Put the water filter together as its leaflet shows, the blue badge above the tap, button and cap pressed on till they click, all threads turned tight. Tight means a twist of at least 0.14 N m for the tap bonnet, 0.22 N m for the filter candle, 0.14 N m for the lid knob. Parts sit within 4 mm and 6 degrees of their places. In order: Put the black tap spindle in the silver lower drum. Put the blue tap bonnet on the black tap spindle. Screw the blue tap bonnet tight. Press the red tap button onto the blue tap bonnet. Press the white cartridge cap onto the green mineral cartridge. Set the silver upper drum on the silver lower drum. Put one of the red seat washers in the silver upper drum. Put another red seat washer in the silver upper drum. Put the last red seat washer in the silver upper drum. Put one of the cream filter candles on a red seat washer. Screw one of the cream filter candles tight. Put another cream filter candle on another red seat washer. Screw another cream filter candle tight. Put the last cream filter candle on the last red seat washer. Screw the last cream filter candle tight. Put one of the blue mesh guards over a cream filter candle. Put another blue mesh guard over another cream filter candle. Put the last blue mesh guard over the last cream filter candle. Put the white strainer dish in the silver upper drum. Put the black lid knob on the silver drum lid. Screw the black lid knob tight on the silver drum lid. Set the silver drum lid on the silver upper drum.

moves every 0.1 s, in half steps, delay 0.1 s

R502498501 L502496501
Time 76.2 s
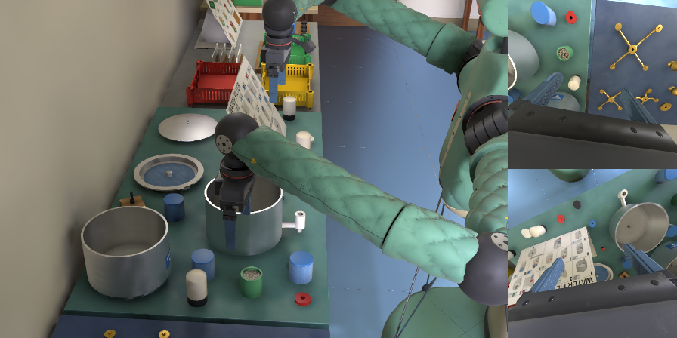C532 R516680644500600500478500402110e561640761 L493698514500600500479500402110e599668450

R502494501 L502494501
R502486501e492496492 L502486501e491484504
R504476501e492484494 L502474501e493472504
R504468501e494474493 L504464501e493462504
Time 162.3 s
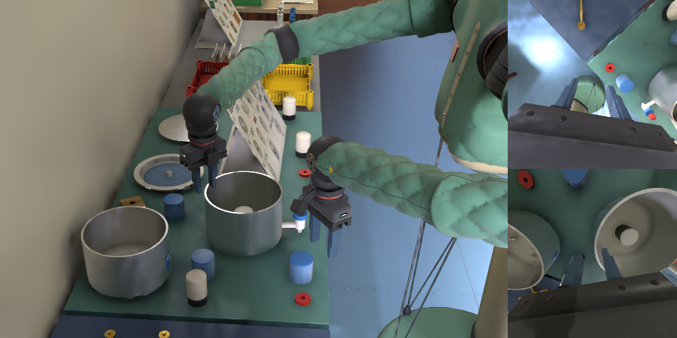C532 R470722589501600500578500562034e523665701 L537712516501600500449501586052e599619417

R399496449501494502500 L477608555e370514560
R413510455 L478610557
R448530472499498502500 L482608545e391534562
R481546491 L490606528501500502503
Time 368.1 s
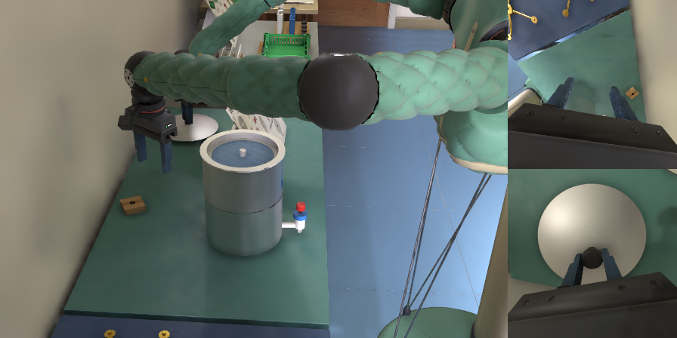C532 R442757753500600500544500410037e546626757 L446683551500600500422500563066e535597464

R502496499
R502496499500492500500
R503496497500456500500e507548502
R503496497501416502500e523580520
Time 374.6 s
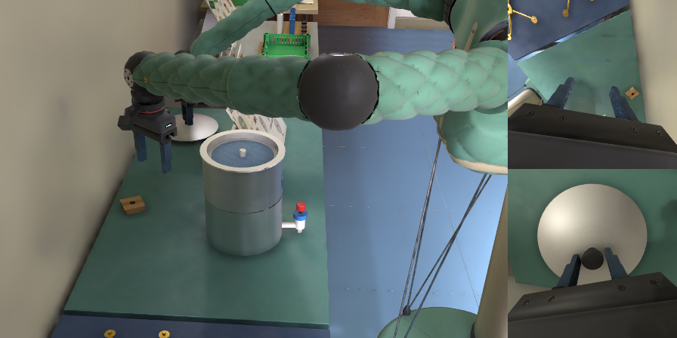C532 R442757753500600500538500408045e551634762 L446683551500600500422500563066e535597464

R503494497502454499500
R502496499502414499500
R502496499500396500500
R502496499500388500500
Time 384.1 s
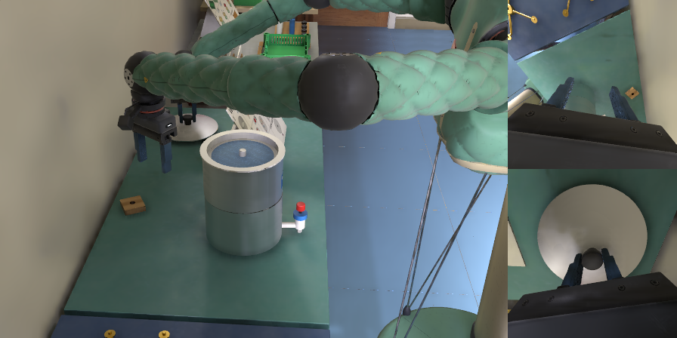C532 R442758753500600500401500484034e556643765 L446683551500600500422500563066e535597464

R502498499501602502500
R502498499500604500500e478506477
R502498499500606500500
R501498498502606499500
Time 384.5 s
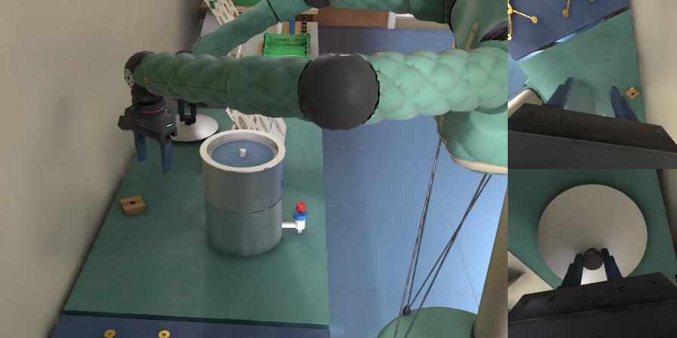C532 R442758753499600500413500550034e555643765 L446682551500600500422500563066e535597464

R502498499502604499500
R502498499501606502500
R504498499501604502500e479504479
R504498499500604500500
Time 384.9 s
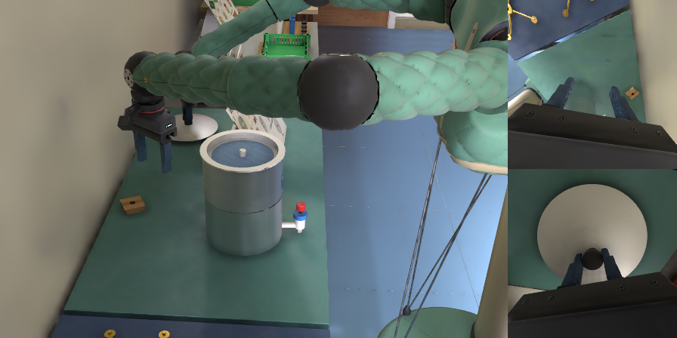C532 R442758753499600500475500597034e555642765 L446683551500600500422500563066e535597464

R502498499500606500500
R502498499502606499500
R502498499502606499500
R504500499500606500500
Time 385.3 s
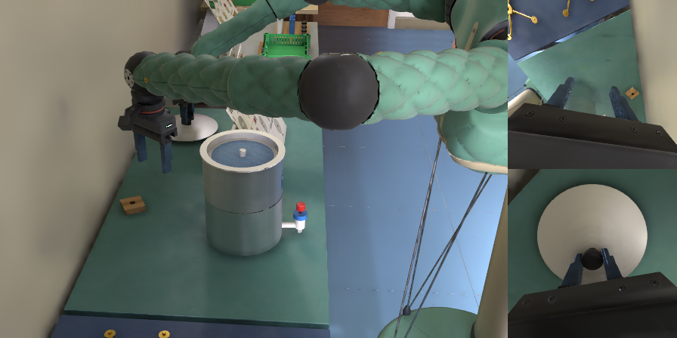C532 R442758753500600500550500587034e554640764 L446683551500600500422500563066e535597464

R504500499500604500500e478508477
R504502501502606499500
R504504499500606500500
R504504499500604500500
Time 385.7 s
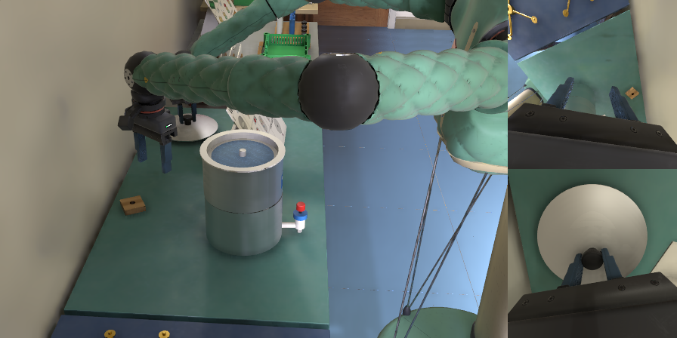C532 R442758753500600500597500525034e553638763 L446683551500600500422500563066e535597464

R504506499500604500500e475510474
R504506499500602500500
R504506499500584500500
R504506499500564500500
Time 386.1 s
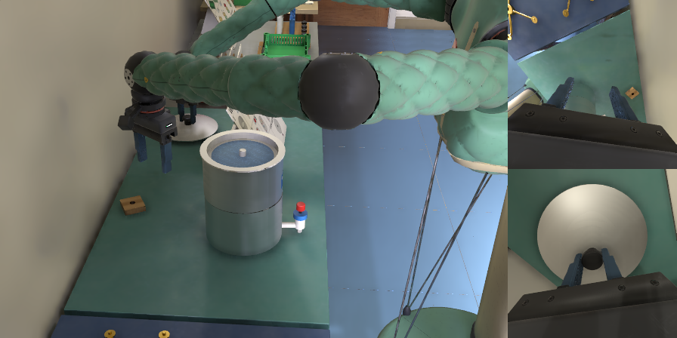C532 R442758753500600500586500450034e551636762 L446682551500600500422500563066e535597465

R504506501500548500500
R504506499500532500500
R504506499500516500500
hold
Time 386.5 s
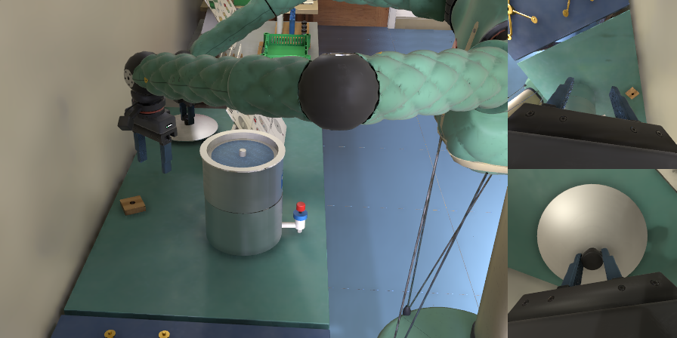C532 R442758753500600500564500423034e551635762 L446683551500600500422500563066e535597465

R504506499500502500500
hold
R504500499
R503470491500498500500
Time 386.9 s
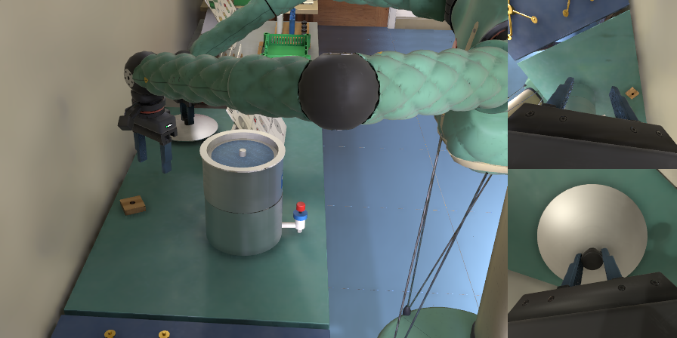C532 R442758753500600500560500420034e551635762 L446683551500600500422500563066e535597465

R503436476500496500500
R500412446500490500500
R501412414500484500500
R499418394502480499500e470462469 Le486512515
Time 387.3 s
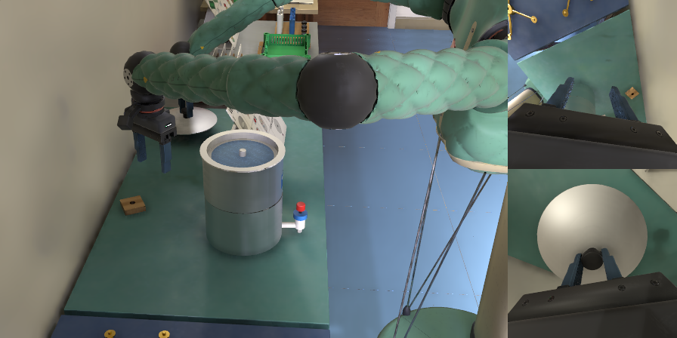C532 R442746745500600500564500423034e553629764 L446682552500600500422500563066e535597464

R498428390500480500500e464466463
R498432388500478500500
R499434394499478498500
R501430391499480498500
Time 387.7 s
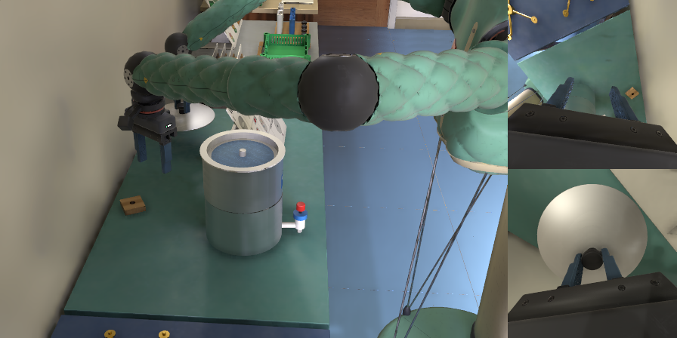C532 R441733724499600500574501432034e550618761 L446683551500600500422500563066e535597464

R501428391500480500500
R499428394500480500500
R498430390500480500500e458478446
R498430390500480500500e457476442
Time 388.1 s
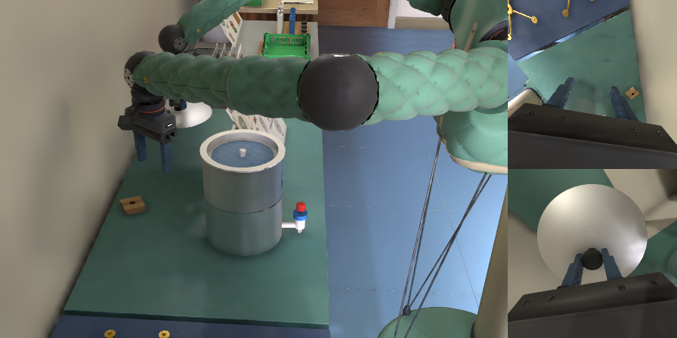C532 R441717698500600500584500446034e545610755 L446682551500600500422500563066e535597464

R500432389500480500500e459478441
R502432391500480500500e459482439
R507438393500478500500e461484439
R513438392498478501500e462480438
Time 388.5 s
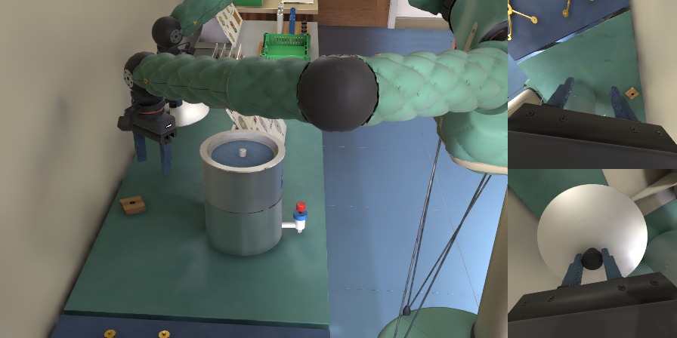C532 R440703675500600501591500459034e539602745 L446683551500600500422500563066e535597464

R521438389500478500500
R527442389500476500500
R535446389499476498500
R544454391499476498500
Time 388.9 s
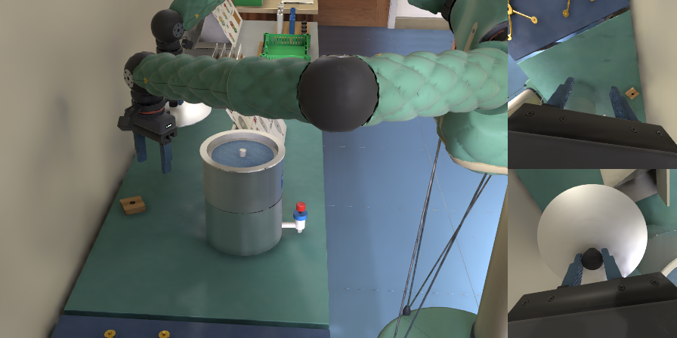C532 R444693654500600501596500474034e534595735 L446683551500600500422500563066e535597464

R551460393498474501500
R559470397498474501500
R567478398500474500500e474492441
R570490399500474500500e473496439
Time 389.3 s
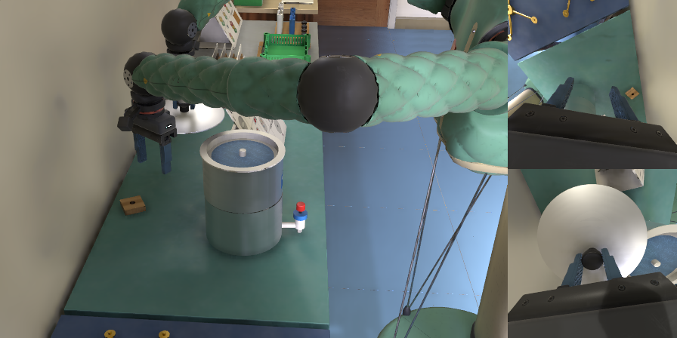C532 R456685627500600500600500495034e530590725 L446683551500600500422500563066e535597464

R572500399500474500500e471508438
R569508404499476498500e470514436
R563510412499480498500
R550508431498484501500
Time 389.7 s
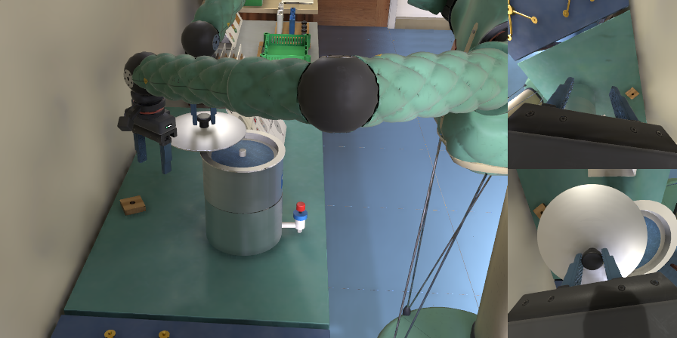C532 R471686606500600501599499513034e526588714 L446683551500600500422500563066e535597464

R536504452498488501500
R520500477
R509496495500498500500
hold
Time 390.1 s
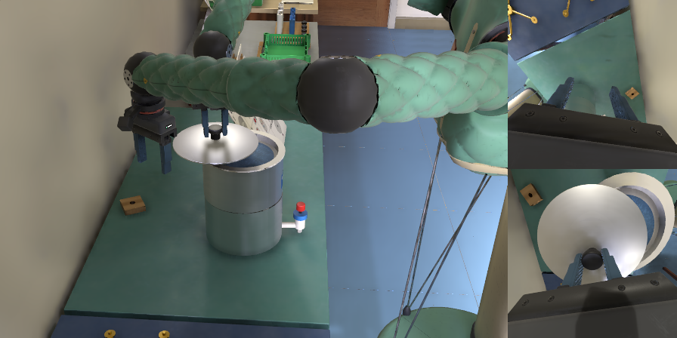C532 R477687596500600500598500520034e523588707 L446683551500600500422500563066e535597465

hold
hold
hold
hold
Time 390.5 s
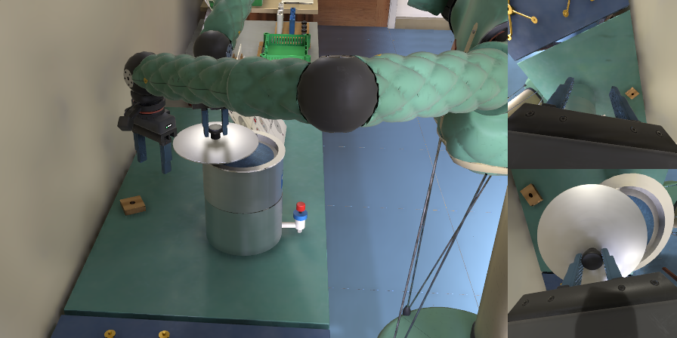C532 R477687596500600500598500520034e523588707 L446683551500600500422500563066e535597464

hold
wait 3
R502498506
hold
hold
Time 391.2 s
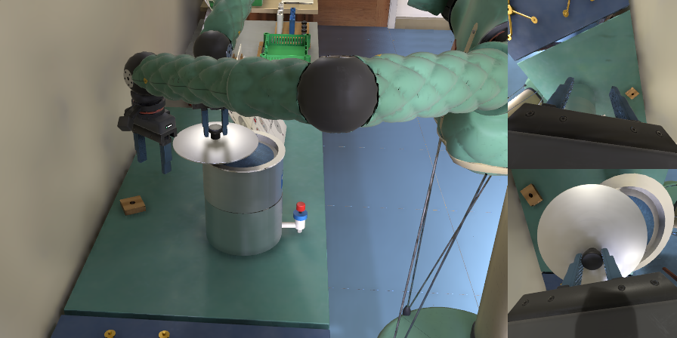C532 R477687597500600500598500520034e523588707 L446683551500600500422500563066e535597464

hold
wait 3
R528498508
R553502515
R566504518498498501500
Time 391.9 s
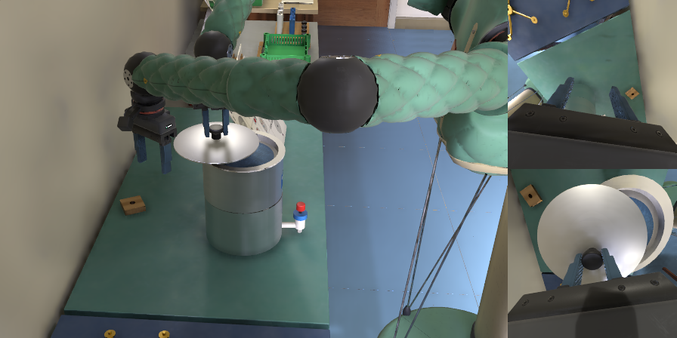C532 R478688597500600501598500520034e524588708 L446683551500600500422500563066e535597464

R565506516
R552510513
R534512509
R518506505
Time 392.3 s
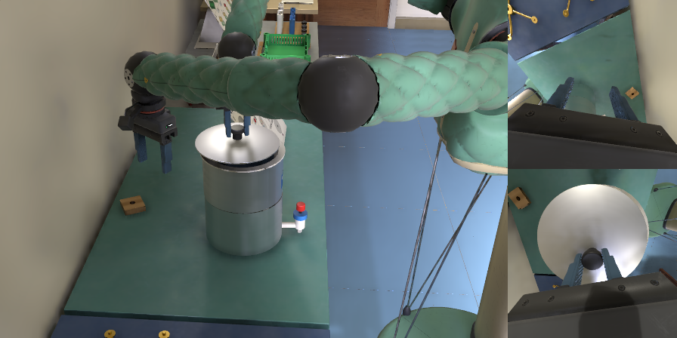C532 R491690601500600500598500521034e526587713 L446682551500600500422500563066e535597464

hold
hold
hold
R503496503
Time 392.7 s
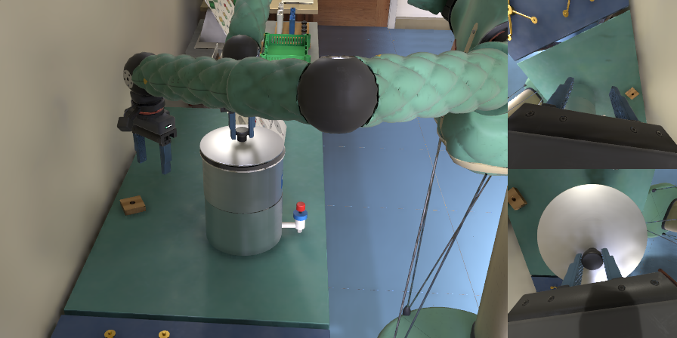C532 R493691601500600500598500521034e526588714 L446683551500600500422500563066e535597464

R502502501
R504506501e492510488
R504508501
R502506501
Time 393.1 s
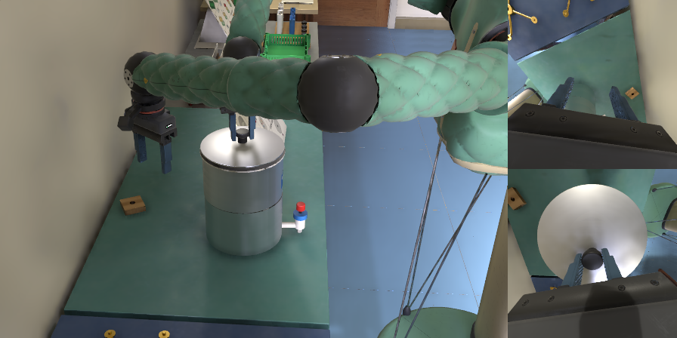C532 R493692601500600500598500521034e526588714 L446683551500600500422500563066e535597464

R502506501
R502506501
R505504503
R503496503
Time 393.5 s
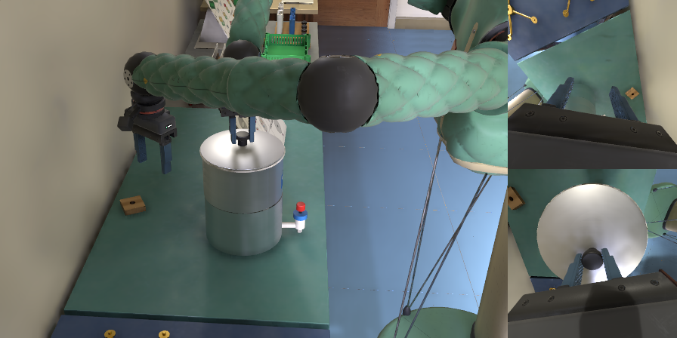C532 R493694601500600500598500521034e525588713 L446683551500600500422500563066e535597464

hold
hold
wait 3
R502498501500500500518
hold
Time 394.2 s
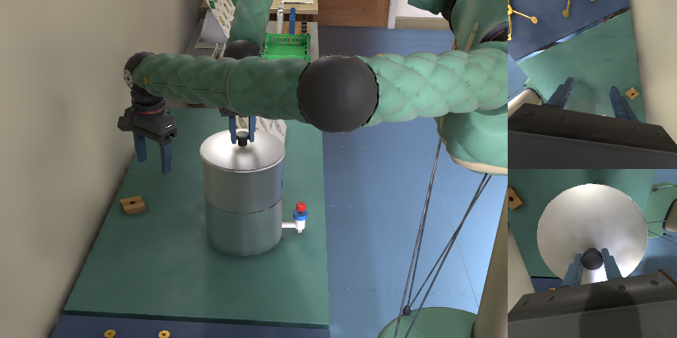C532 R493694601500600500598500521034e525588713 L446683551500600500422500563066e535597464

R502496501
R502496501
R502492501
R502466501
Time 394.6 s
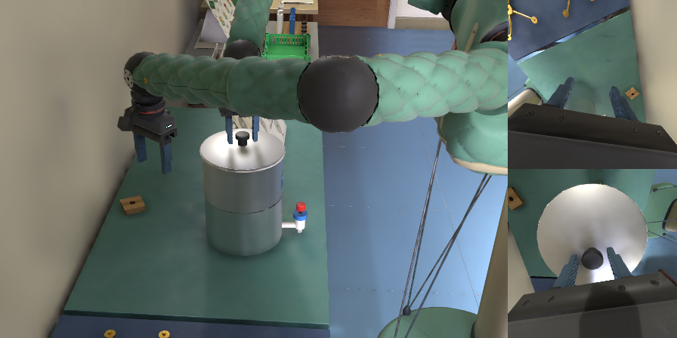C532 R493694601500600500598500521052e525588713 L446683551500600500422500563066e535597464

R507438508
R526436538
R545446572
R556454596
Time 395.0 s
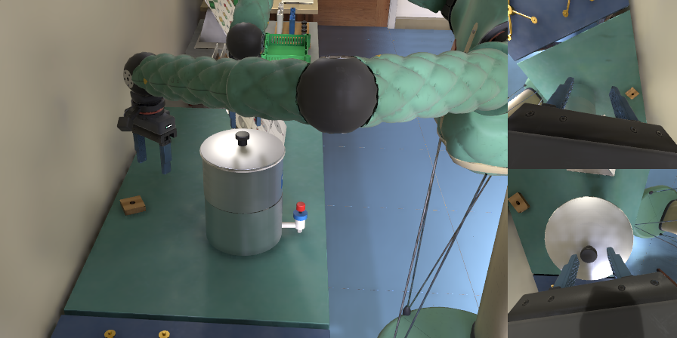C532 R497683606500600500598500521052e529583718 L446683551500600500422500563066e535597465

R557458600e556482588
R556462594
R552466582502500499500
R541474565
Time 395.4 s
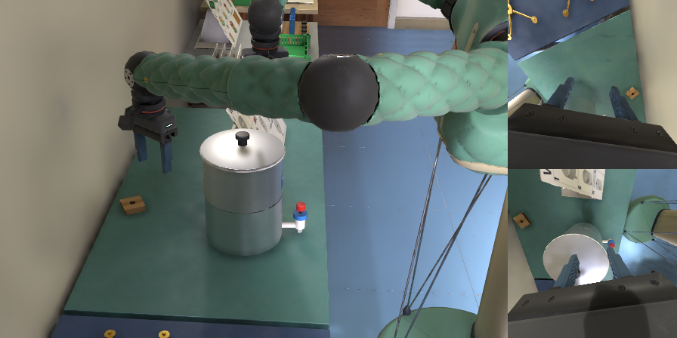C532 R508675626499600499598501521052e542577738 L446682551500600500422500563066e535597464

R529480548
R516488526
R507496508
hold
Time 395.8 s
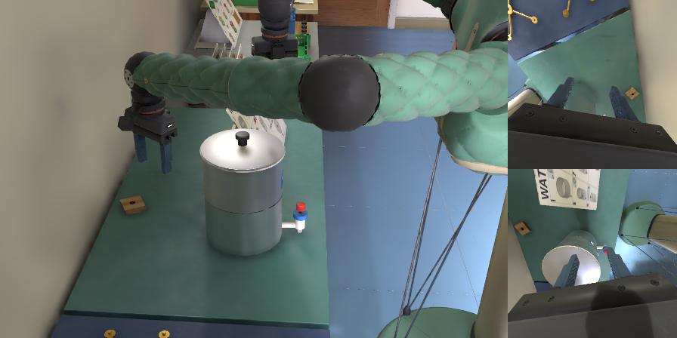C532 R513672635500600500598500521052e550577749 L446683551500600500422500563066e535598464

hold
hold
hold
hold
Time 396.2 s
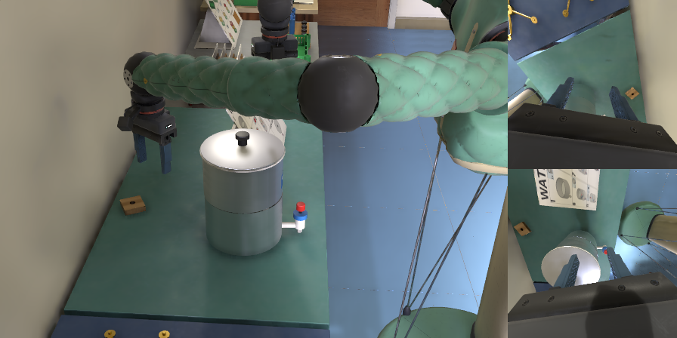C532 R513672635500600500598500521052e551577749 L446683551500600500422500563066e535598464

hold
hold
hold
hold
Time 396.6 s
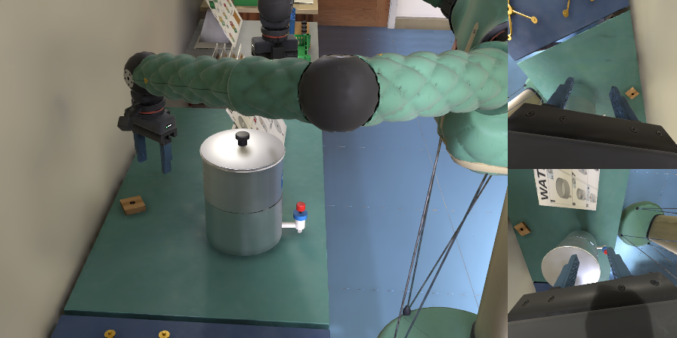C532 R513672635500600500598500521052e551577749 L446683551500600500422500563066e535598464

done
